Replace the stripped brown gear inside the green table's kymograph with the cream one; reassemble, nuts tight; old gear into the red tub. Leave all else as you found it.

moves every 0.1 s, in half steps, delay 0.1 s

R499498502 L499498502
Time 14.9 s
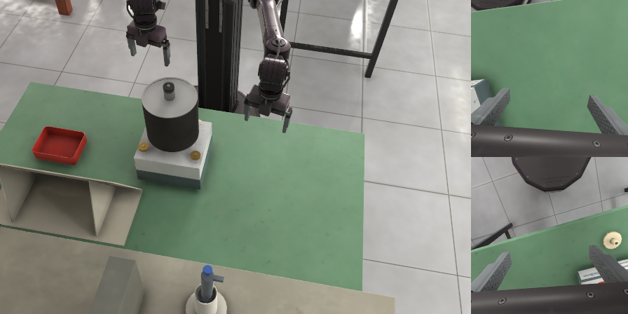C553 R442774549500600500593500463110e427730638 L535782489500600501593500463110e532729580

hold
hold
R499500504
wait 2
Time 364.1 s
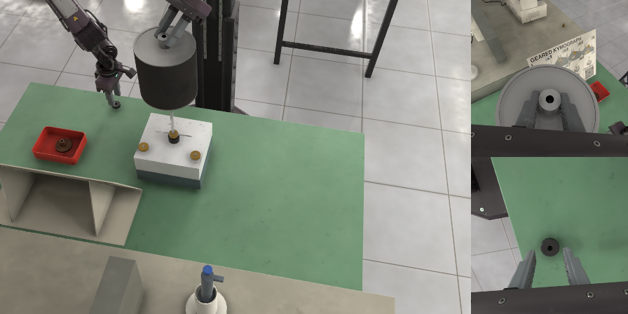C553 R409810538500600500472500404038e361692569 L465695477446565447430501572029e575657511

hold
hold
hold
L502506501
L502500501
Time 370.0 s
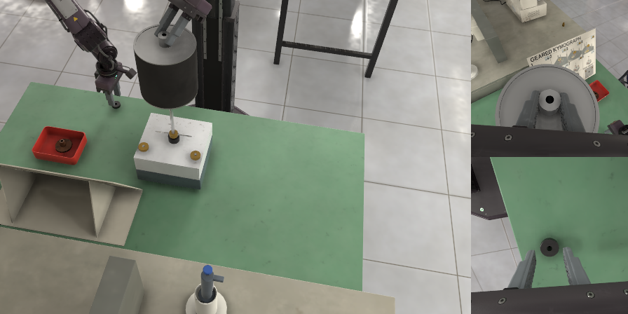C553 R409810538500600500472500404038e361692569 L465694477446566448430501572027e575657511

L503510503e501506498
L503510503
L502512501
hold
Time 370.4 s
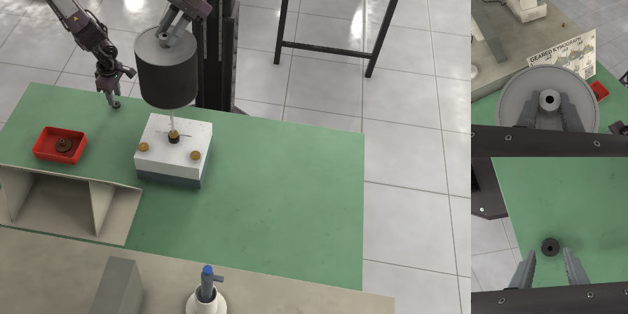C553 R409810538500600500472500404038e361692569 L465695477446565447430501572027e575657511

hold
L502506501
L502500501
L500494500
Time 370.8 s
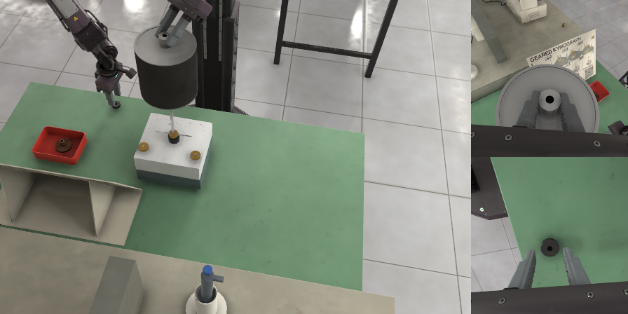C553 R409810538500600500472500404038e361692569 L465695477446565447430501572027e575657511

L500490503
hold
L503490505
hold
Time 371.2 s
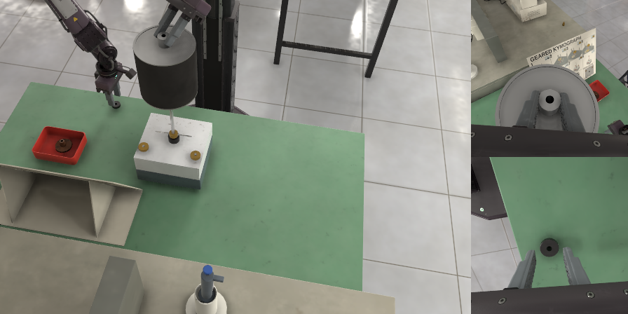C553 R409810538500600500472500404038e361692569 L464694477447566448430501572027e574656511

hold
hold
hold
hold
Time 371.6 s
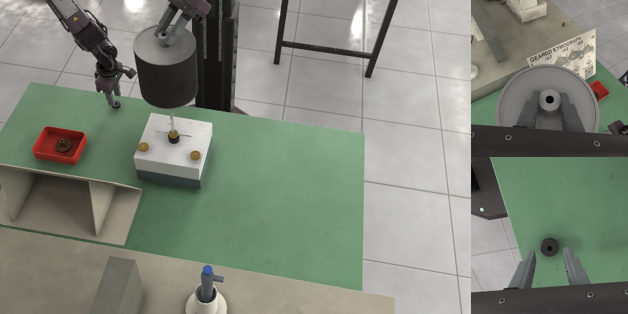C553 R409810538500600500472500404038e361692569 L465694477446566447430501572027e575656511

hold
L502498504
hold
L503504503
L503508503
L503508503
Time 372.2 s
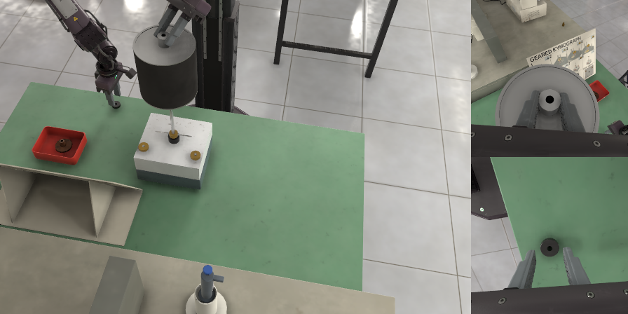C553 R409810538500600500472500404038e361692569 L464695477446566447430501572027e575657511

L503504503
L503500503
hold
hold
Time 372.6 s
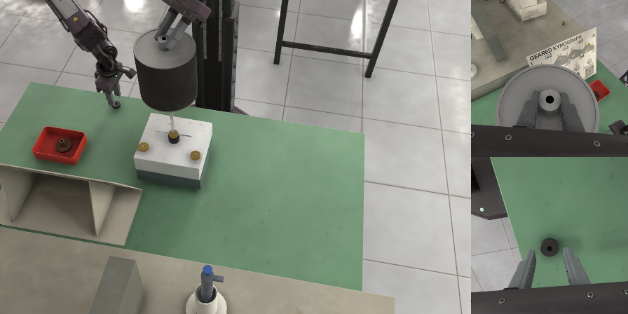C553 R409810538500600500472500404038e361692569 L464697477446566448430501572027e575658510

L503514503
L503534503
L503554503
L503564503
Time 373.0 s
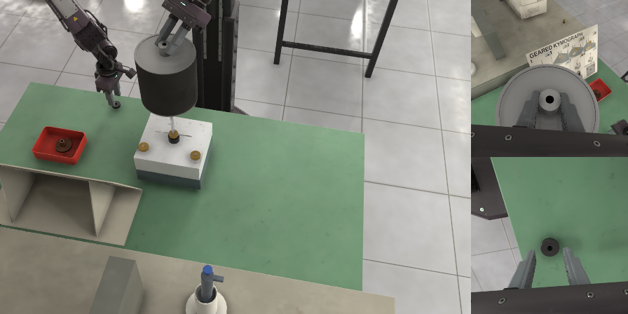C553 R409810538500600500472500404038e361692569 L464702477446566447430501572027e575660510

L502574504e505534494
L502578504e502534494
L503580503
L503580503
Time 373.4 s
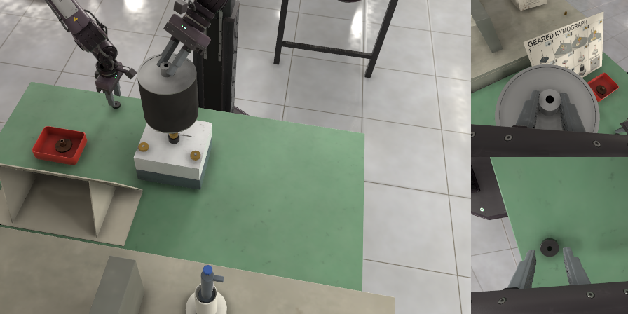C553 R409810538500600500472500404038e361692569 L464720477447566447430501572028e576668508

L503570503
L502560504
L502542504
L502526504
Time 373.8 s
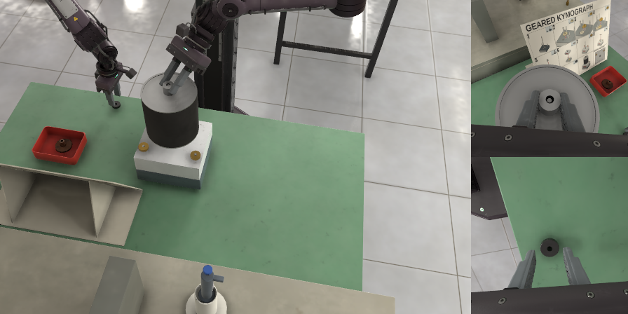C553 R409810538500600500472500404038e361692569 L464737477446566447430501572027e577679508

L502516504
L502510504
L502504504
hold
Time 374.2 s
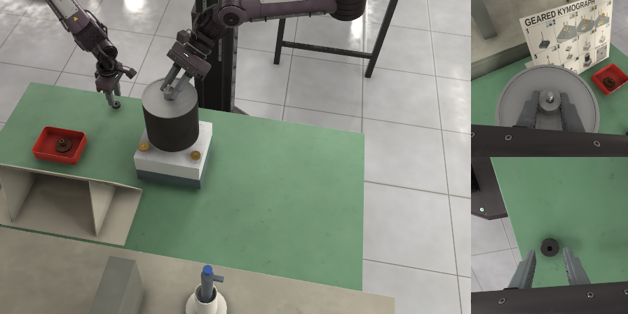C553 R409810538500600500472500404038e361692569 L464740477446566447430501572027e577680508

hold
R500518500
R500534500
R502534501
R502524501498498499500
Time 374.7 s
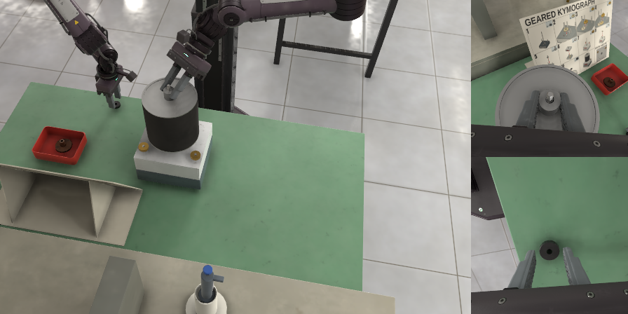C553 R409815538500600500472500404038e362694567 L464740477446566447430501572027e577680508

R502512501
R502502501500500500500
hold
R502498501500500500478 L500504503501500498523
